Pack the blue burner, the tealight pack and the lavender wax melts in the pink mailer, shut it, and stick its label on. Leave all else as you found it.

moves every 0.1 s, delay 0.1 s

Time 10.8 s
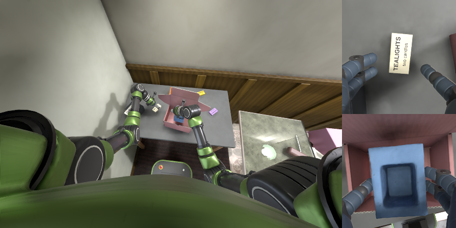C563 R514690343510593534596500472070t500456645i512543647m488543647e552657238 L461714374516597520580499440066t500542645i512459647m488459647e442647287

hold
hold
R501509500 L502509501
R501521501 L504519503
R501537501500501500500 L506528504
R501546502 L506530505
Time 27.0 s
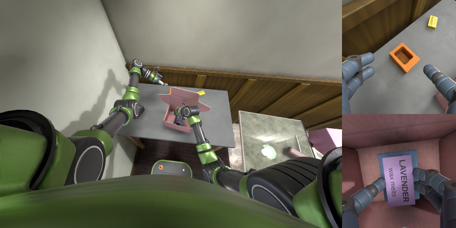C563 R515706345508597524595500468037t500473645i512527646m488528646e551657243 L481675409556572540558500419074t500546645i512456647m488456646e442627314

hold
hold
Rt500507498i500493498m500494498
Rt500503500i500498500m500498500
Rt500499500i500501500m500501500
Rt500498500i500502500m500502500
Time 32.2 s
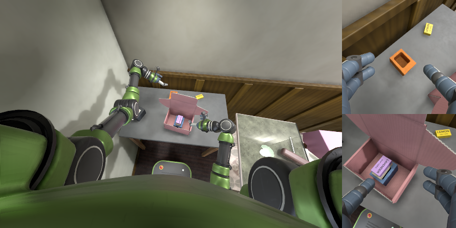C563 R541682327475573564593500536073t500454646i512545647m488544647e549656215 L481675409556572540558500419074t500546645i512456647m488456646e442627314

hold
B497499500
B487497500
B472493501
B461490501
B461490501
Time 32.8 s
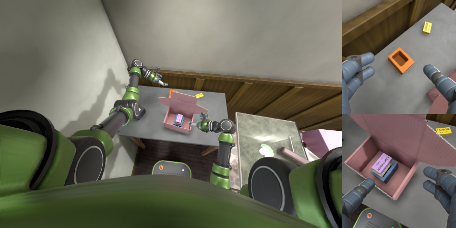C564 R541682325476573564593500536073t500454646i512545647m488544647e550655208 L481676407556573540558500419074t500546645i512456647m488456646e443627307

B471492501
B486496500
hold
hold
hold
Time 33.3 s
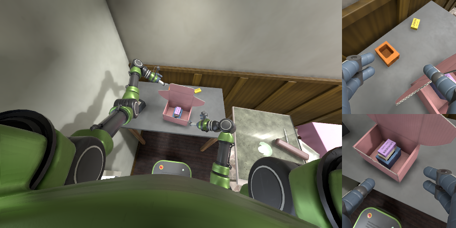C563 R541682329475572564593500536073t500454646i512545647m488544647e549656219 L481674411556572541558501419074t500546645i512456647m488456646e441626319

hold
hold
hold
hold
hold
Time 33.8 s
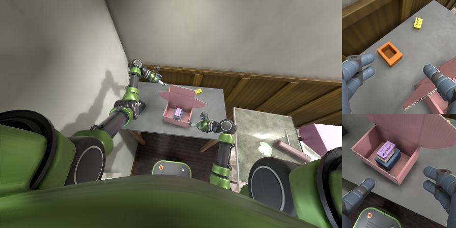C563 R541682327475573564593500536073t500454646i512545647m488544647e549656216 L481674409556572541558501419074t500546645i512456647m488456646e442627315

hold
hold
hold
hold
R506497508 L496497488501500499500
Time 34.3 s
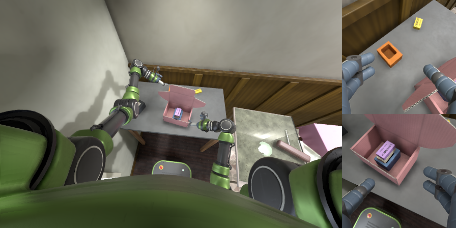C563 R541682327475573564593500536073t500454646i512545647m488544647e549655214 L481675409556572540558500419074t500546645i512456647m488456646e442627313

R514497522501500499500 L493499479502499499500
R523496540 L489501468503499498500
R528496551501499498500 L487505461
R532496558 L492514463502500500500
R532497560 L499524469500501501500
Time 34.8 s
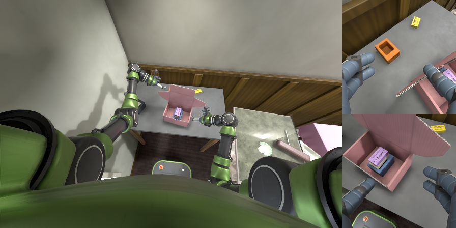C563 R548681341476572565593498537073t500454646i512545647m488544647e554657233 L477676399557570543559502419074t500546645i512456647m488456646e441639301

R529501561 L505527483499501502500
R525506560 L507524494497501502500
R516512551500501501500 L506515500
R507514539
R501511522500501501500
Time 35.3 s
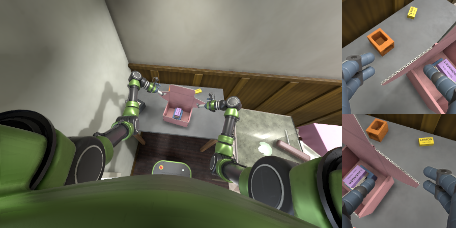C563 R558684366476572564593499537073t500454646i512545647m488544647e561654256 L479685394556572541558501419074t500546645i512456647m488456646e441640298

R499505509
L499499497
hold
hold
hold
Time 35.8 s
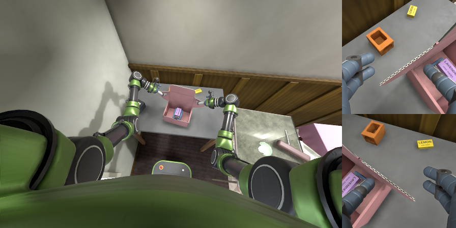C563 R558686370476572565593499536073t500454646i512545647m488544647e562654258 L479685394556573541558501419074t500546645i512456647m488456646e442641299

hold
hold
R499499499 L500500500
hold
hold
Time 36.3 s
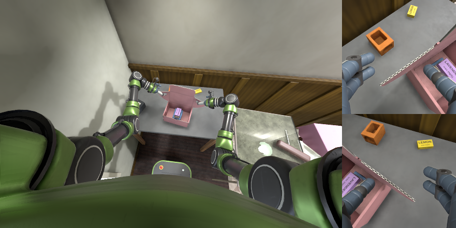C563 R558686370476572565593499536073t500454646i512545647m488544647e562654258 L479686394555573541558501419074t500546645i512456647m488456646e442640299

hold
R491506502t500499500i500501500m500501500 L509505497i500499500m500499500
R482513505 L518512495
R473519507 L527518492500501500500
R470520507500501501500 L530520491499500499500
R476513506498505504500 L524513493496496497500
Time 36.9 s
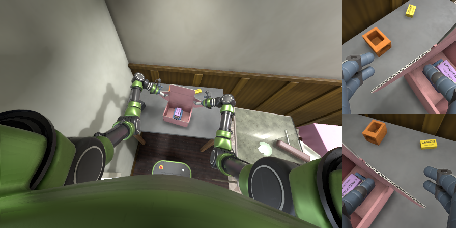C563 R552690372476572565593499536075t500453646i512545647m488545647e560654258 L485690393556573540558501418074t500546645i512455647m488455646e444641298

R485504504497510508500 L516505495493491495500
R492497502495514512500 L507497497490487493500
R496495499494516514500 L503494497488485492500
R498494497493517515500 L500493497486483492500
R498494496493517515500 L500494495485482492500
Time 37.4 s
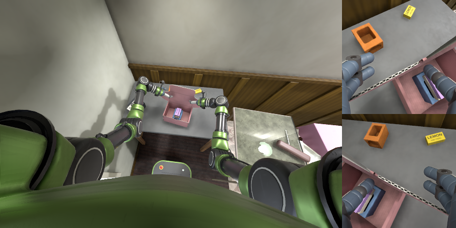C563 R547692374476573564597514520075t500453646i512545647m488545646e559654256 L490692391556573540569486429074t500546645i512455647m488455646e445643295

R498494495492518514500 L499494494485482493500
R497494494492518514500 L500494493485482493500t500500501m500500501
R495494494492518514500 L501495492485482493500
R494495493491518514500 L502495491485482494500
R491496494491518514500 L504496490485483494500
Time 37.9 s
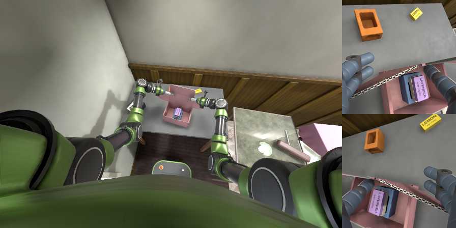C563 R546690372477576561593535492076t500453646i512545647m488546646e558656251 L490690389553576537582465455076t500547646i512455647m488453647e445646289

R490496494490517515500 L505496490484483493500m500502500
R490497494490514516500 L506497489485484493500
R490497495490511516500 L506497489488486494500m500503500
R490498495490506516500m500498501 L508498488492489495500
R488499494491501516500 L509499486495492496500t500501499
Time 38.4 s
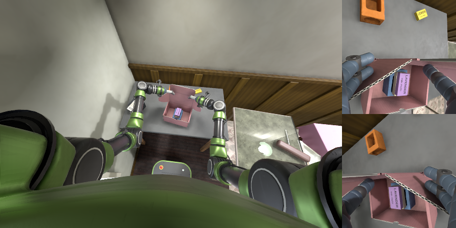C563 R542689370472579554579551467076t500453646i512545647m488548646e557656249 L492689385552579532585451483075t500546646i512455647m488453647e445649283

R486500493493496515500m500496501 L511499483499495497500t500502499m500504500
R486500493494493514500m500495500 L512500483502498498500m500505500
R496497490494495513500m500494500 L507501488504502500500t500501500m500506500
R509493486492500513500 L500500495505505502500m500507500
R523490483489507512500m500494500 L494500502505506503500t500499500m500507500
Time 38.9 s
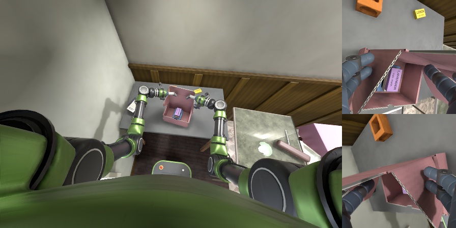C563 R537688367453577543569562464076t500453646i512545647m488547647e558656251 L496689380553578534585449486077t500547645i512455647m488452647e446652276

R533489482486511512500m500495500 L490499506504506503500m500507500
R536492485485513511500 L490499509m500507500
R534494490484514511500 L492499509
R526499500484515511500 L495499507
R516502509484515511500m500501500 Lm500503500
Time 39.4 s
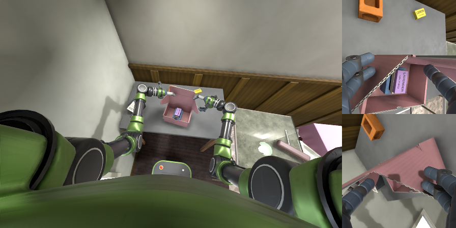C563 R550685361446576536550563441073t500453646i512545647m488542647e560656250 L492689383553578535585452479074t500547645i512455647m488457647e445650281

R499505515484515511500m500503500 L501499498m500502500
R482506516484514511500 L504499492m500501500
R466506512485514510500 L512500484501500500500m500499500
R458506504487513509500m500501500 L519501478503500499500
R461508492491510506500 L517502474507501498500
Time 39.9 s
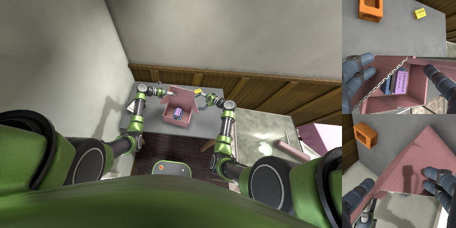C563 R546688366441575529526552419075t500453646i512545647m488546647e559655252 L494689381552578535585452479074t500547645i512455647m488456647e446652277

R469509483495505502500 L510504473512501496500
R479513477499502498500 L502507472516502494500
R485516475502499496500 L497510472520502493500
R489521476503498495500 L494514472522502493500
R490523478503498494500 L492516473523502494500m500505500
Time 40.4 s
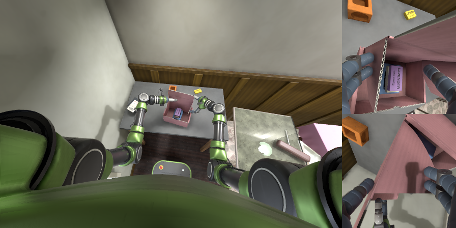C563 R535693360443576529521548415077t500452646i512545647m488546647e555657242 L497691370558566548582453467076t500547645i512455647m488453647e445656261

R491524481502498494500t500502500 L491518475524501495500
R493524484502498494500t500504500i500498500m500498500 L489520477524500495500
R494524487502498494500t500508500i500495500m500496500 L486522480524498498500m500505500
R495522489502498494500t500512500i500492500m500493500 L483521484522496500500m500506500
R497516493 L486515489515496501500
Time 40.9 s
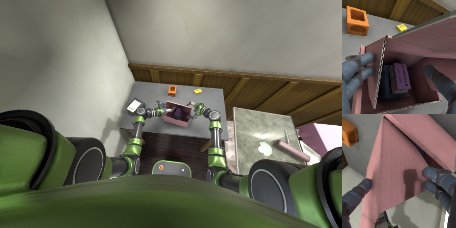C563 R532703353448580531527549417075t500453645i512543647m488546647e554657236 L493699362561542567579462451075t500547645i512454647m488454647e444657249

R499509496t500508500 L492508494
Rt500503500i500500499m500497500 L497503498503499500500m500498500
R500502499t500501500i500502500m500498500
Rt500499500i500503500m500499500 Lm500496500
Ri500503500
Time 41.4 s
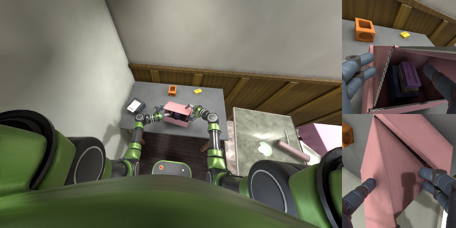C563 R532706352450581531529549418068t500456645i512539646m488543647e554657236 L490702360559535573581468450074t500547645i512454647m488456647e444657248

R504497499499499499500i500501500m500499500 L499499500502499502500t500494500i500505500m500505500
R511489498499498498500t500501500i500498500m500500501 L497501500505497504500m500505500
R518477502498496497500t500501500i500499500m500502500 L495503500508495507500i500505500m500505500
R523464508498495496500t500499500i500502500m500503500 L493506500511493508500t500495500i500505500m500505500
R521456517498495495500t500497500i500504500m500504500 L492506500512492509500t500495500i500505500m500505500
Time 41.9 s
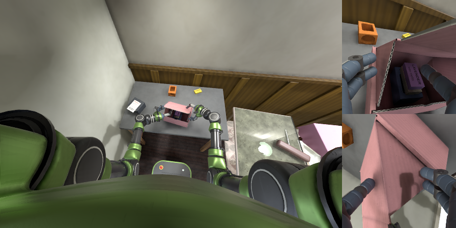C563 R535701352451583528533547418070t500455645i512540647m488544647e555657238 L489703360554533577584475451065t500541645i512459647m488460647e444657245

R517452526498496496500t500496500i500504500 L492506501513492510500t500495500i500505500m500505500
R511451533498497497500t500498500i500506500 L492506502512492510500t500495500i500505500m500505500
R509451536499497497500t500499500 L493505501510493508500t500495500i500505500m500505500
R504452536499497497500m500500499 L495504500508495506500t500495500i500505500m500505500
R498453535499497497500 Lt500495500i500505500m500505500
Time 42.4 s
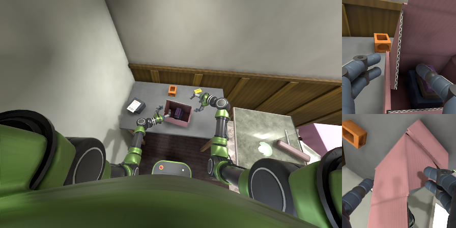C563 R542682365454586524540544419078t500452645i512546647m488548647e558655255 L485706361541526587591494459050t500533645i512466647m488467647e444657241

R485459531499496497500 Lt500495500i500505500m500505500
R468468524499496496500 Lt500496500i500505500m500505500
R453478517499496496500 L499499499t500496500i500505500m500505500
R444484511499497497500 Lt500496500i500505500m500505500
R440487508499497497500 Lt500496500i500505500m500505500
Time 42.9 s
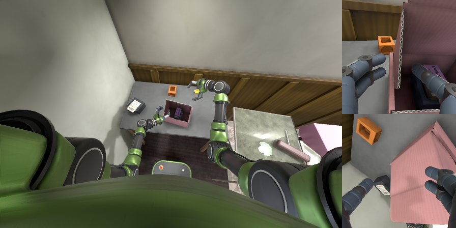C563 R531667376458589519547540421079t500452645i512547647m488547646e556650269 L485706361539524589592498460036t500527645i512473647m488474647e444657240

R440489507499497497500 Lt500496500i500505500m500505500
R444490507499497497500 Lt500496500i500505500m500505500
R452492506499498498500 Lt500496500i500505500m500505500
R466493504499498499500 Lt500496500i500505500m500505500
R481496501 Lt500496500i500505500m500505500
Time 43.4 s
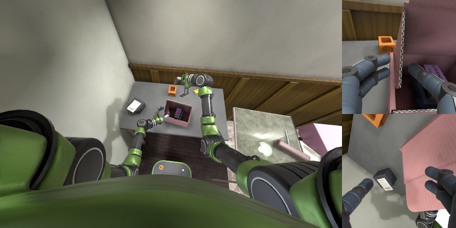C563 R508664379461591516552536422079t500452645i512547647m488547646e548647276 L485706361539524589592497460023t500521645i512480647m488481647e444657240

Lt500496500i500505500m500505500
Lt500496500i500505500m500505500
Lt500496500i500505500m500505500
Lt500496500i500505500m500505500
Lt500496500i500505500m500505500
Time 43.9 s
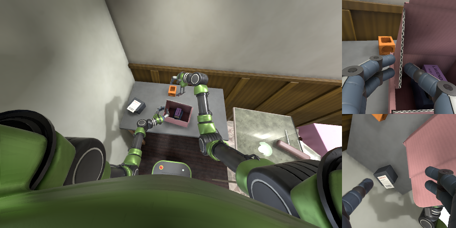C563 R504663380461591515552536423079t500452645i512547647m488547646e548647276 L485706361539524589592497460010t500515645i512487647m488488647e444657240

Lt500496500i500505500m500505500
Lt500496501i500505500m500506500
R498502493 Lt500496501i500505500m500501500
R490508476500501500500 Lt500498500
R484515460501502500500 Lt500495497i500504498m500505497
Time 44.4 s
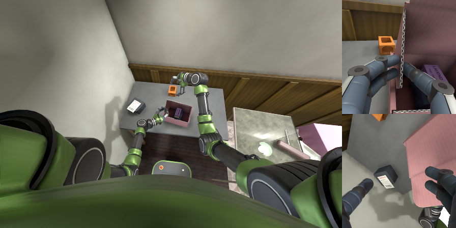C563 R504663379461591515552536422079t500452645i512547647m488547646e548648274 L485706361539524589592497460001t500510646i512493647m488492648e444657240

R483518457501502500500 Lt500490494i500508495m500511495
R486519463501503500500 Lt500485491i500513493m500515493
R490521471501504500500 Lt500486493m500514494
R493525476501505500500 L501499500
R493528479501506500500m500503501 L501499501501500499500i500511495
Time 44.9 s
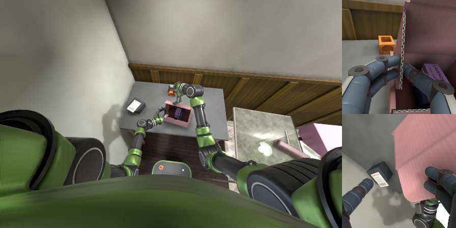C563 R499671364462591518549537421077t500452645i512547647m488545646e548654259 L485707361539524589592497460000t500509644i512494646m488494646e444657240

R492528483502506500500m500504501 L501498500502500499500
R494528487503507500500m500505501 L500498500503500499500
R497529492505507499500m500504500 L500498500
R501528497506506499500i500506501m500501500 L500498499
R504525501506504499500i500508501m500499500 L501499499502500499500
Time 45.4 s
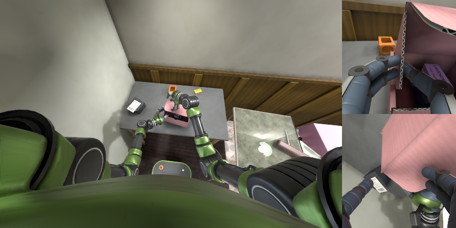C563 R496682359465590525542539418077t500452645i512542646m488549647e549656249 L485707361539522589592497460000t500509644i512494646m488494647e444657241

R507518503505503499500i500509501 L501500498
R507513503504502499500i500509500
Ri500507500
hold
R502501501
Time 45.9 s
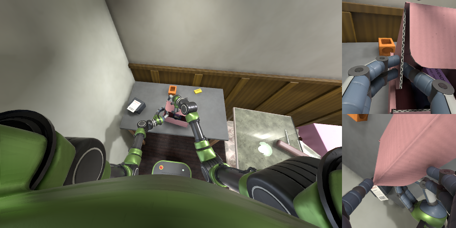C563 R498688360467589532540543419080t500452645i512550647m488548647e550656247 L485707361539520590592497460000t500509644i512494646m488494647e444657241

Ri500502500
Ri500501500
Ri500500501 Lt500488495i500510496m500512495
R502501499i500499500 Lt500494498i500505498m500505498
R502502498501499500500i500498500 L500499497t500501500i500499500m500499500
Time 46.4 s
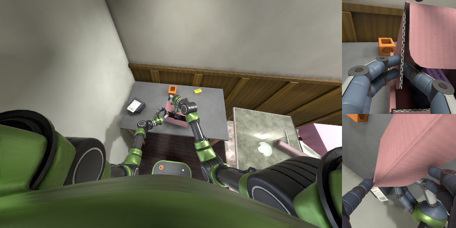C563 R498688360467589532540543419081t500452645i512551647m488548647e550656247 L485707361539520590592497460000t500509645i512494646m488494647e444657241

R503504496502499499500i500498500 L498499490t500502500i500498500m500498500
R504507495504500499500i500498500 L494499478t500503500i500497500m500497500
R505513493505499498500 L488499464t500504499i500497499m500497499
R507518491506498497500 L483497453t500509500i500489499m500489499
R508522489507498497500 L481496463499498501500t500509501i500489500m500488500
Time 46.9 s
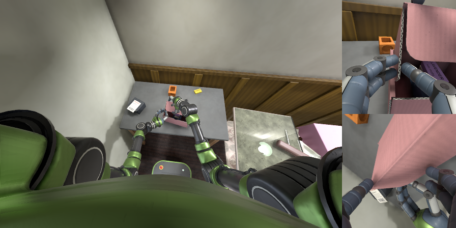C563 R500691359468588535541546421080t500451645i512548647m488548647e551657243 L482707353540521589592497460006t500513645i512490646m488490646e445656231

R509525490507498496500 L481496483498494501500t500507501m500491500
R508527492505498497500 L479496506495488502500
R507527495 L475497520494484502500
R505525497498499499500t500502500 L468498525494482505500t500501500
R502521497492499498500 L463499525496483509500i500499500
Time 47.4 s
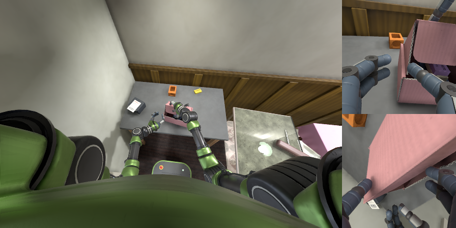C563 R503701356471587540545550426081t500450645i512548647m488548647e553657239 L472706351527526593596498473025t500521645i512480646m488479646e446655226

R498516496486498497500t500503501 L461502520498488514500
R496512493480498496500 L463504514500495518500
R494510488478498496500i500498500 L466506508501501521500
R492511482479499494500i500498500 L468508505501505522500
R492517479484500494500t500506500i500494500m500496500 L470509503500506522500
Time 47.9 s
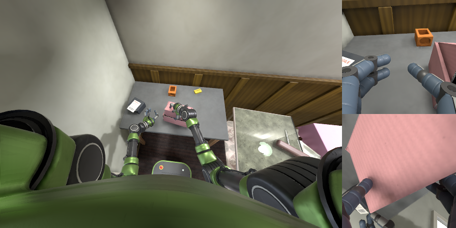C563 R501708353474595519548530417081t500451646i512550647m488548647e550657246 L456707358510531594597520483026t500522645i512479646m488479646e447656229

R492522480490501495500i500496500 L471509501500507522500
R495523484t500501500i500499500m500500499 L472508500501508522500
R497522490t500498500i500502500m500502500 L473507499501508521500
R499517495i500502500 L473508500501508521500
R500513498 L474509500501508521500
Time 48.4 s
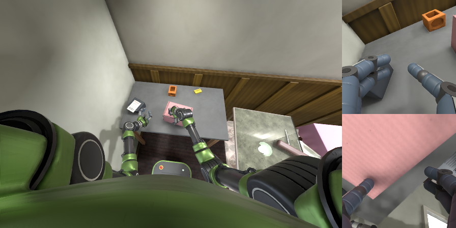C563 R499716346479597508548518414078t500451646i512547647m488547647e550657246 L444711359510533594583549473026t500522645i512479646m488479646e448657234

R500508500 L473509501501509521500
L473509501501509521500
R503496497 L473508501501508521500
R508484495499499499500 L473508501501508521500
R521472493500495500500 L473508501501509521500
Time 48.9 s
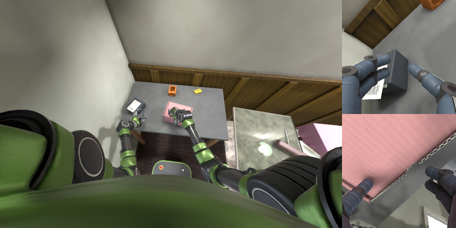C563 R500718346479597509548518414080t500451646i512547647m488547647e550657245 L432715360512535593560572465026t500522645i512479646m488479646e448657239

R535463491503490500500 L474509500501509521500
R543465496505485501500 L474508500502509521500
R542472506506481502500 L474507500502509521500
R536480519507479502500 L474508500502509521500
R529486528508478502500 L474509501501509521500
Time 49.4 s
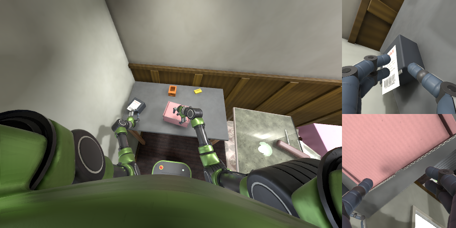C563 R514705346476597510563523425079t500451646i512547647m488547647e553657243 L421719360514537592530587461026t500522645i512479646m488479646e446657243

R524490533509477502500 L473509501502509521500
R521491534509477502500 L473509501502509521500
R520492534510477502500 L473508500502509521500
R519491533510478502500 L474508500502509521500
R516492529509481501500 L477507499502508518500
